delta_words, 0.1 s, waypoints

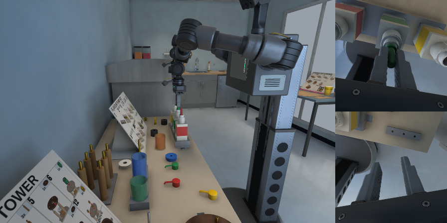R 53 184 1298, -1 100 0, -54 0 84, 30. L 60 273 1046, 0 100 0, -14 0 99, 11. Base. Camera 486, 0 29 96, 100 1 0

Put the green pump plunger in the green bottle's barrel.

R right 0 tipaway 0 L down 8 close 3 B500500500
